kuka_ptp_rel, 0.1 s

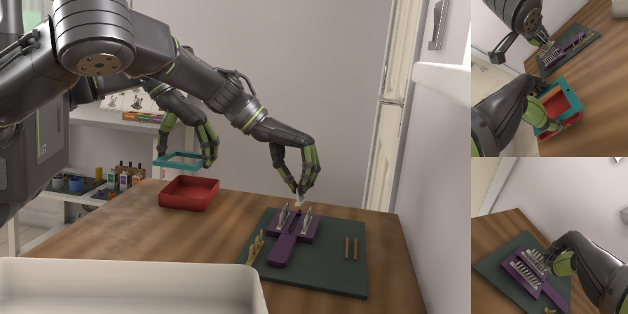R joints 125 30 -124 101 60 -62 84, 597 -156 893, 26 -15 -95, 96 -6 27, 0, tips 16 40 124, 21 54 125, 4 52 125, -12 48 122, -28 50 109. L joints 106 17 -81 120 73 -91 85, 379 -39 901, 0 0 -100, -95 30 0, 83, tips 16 1 125, 21 -97 126, 4 -97 125, -13 -97 122, -28 -93 107. Torso joints 225. Base. Camera 426 -956 1137, 6 97 -24, 100 -4 7

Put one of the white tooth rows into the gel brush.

R: PTP_REL {A1 -0.87, A2 -0.02, A3 -0.17, A4 0.56, A5 -1.28, A6 -0.16, A7 1.21}
L: GRIP(68.7)
